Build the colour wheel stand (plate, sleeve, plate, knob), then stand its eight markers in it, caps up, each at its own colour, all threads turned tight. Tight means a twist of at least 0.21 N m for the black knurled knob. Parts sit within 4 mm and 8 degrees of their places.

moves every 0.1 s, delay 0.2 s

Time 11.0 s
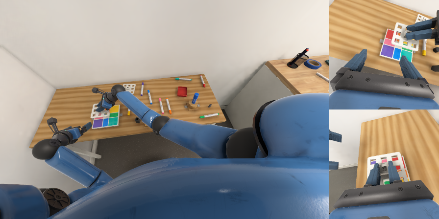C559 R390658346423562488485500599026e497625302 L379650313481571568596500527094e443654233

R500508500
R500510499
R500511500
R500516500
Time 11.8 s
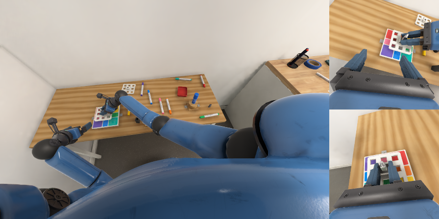C559 R390671346423562488485500599026e497624303 L379651313481571568596500527094e443654233

R500510499
R500505500
R500503500
R500502500
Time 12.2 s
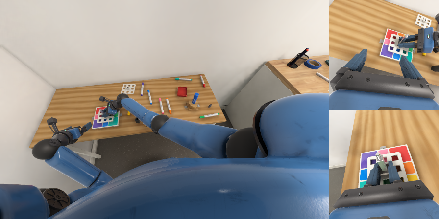C559 R390677346423562488485500599026e496623303 L379651313481571568596500527094e443654233

R500501500
hold
hold
R500501500500500500515
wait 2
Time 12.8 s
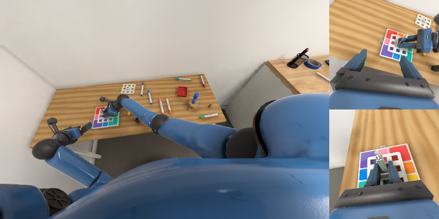C559 R390677346422562488485500599026e496623304 L379651313481571568596500527094e443654233

hold
R500500500
hold
R502496500
